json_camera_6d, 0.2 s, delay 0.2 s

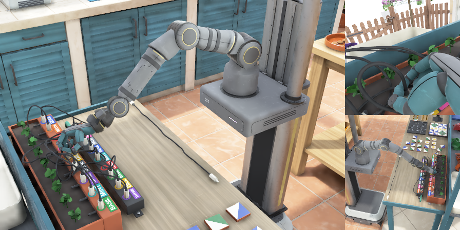R -323 118 1172, -25 89 -37, -96 -18 24, 0, tips 18 33 88, 17 41 86, 5 37 53. Base. Camera 841, 0 -84 -54
{"arm": {"position": [-0.323, 0.118, 1.172], "rotation": [-0.146, -0.411, -0.900, -0.956, -0.176, 0.236], "gripper": 0.000, "thumb": [0.018, 0.033, 0.088], "index": [0.017, 0.041, 0.086], "middle": [0.005, 0.037, 0.053]}, "base": [0.000, 0.000, 0.000]}

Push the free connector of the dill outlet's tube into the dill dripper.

{"arm": {"position": [-0.318, 0.134, 1.183], "rotation": [-0.160, -0.402, -0.901, -0.958, -0.158, 0.241], "gripper": 0.000, "thumb": [0.015, 0.035, 0.088], "index": [0.017, 0.041, 0.090], "middle": [0.005, 0.037, 0.053]}, "base": [0.000, 0.000, 0.000]}
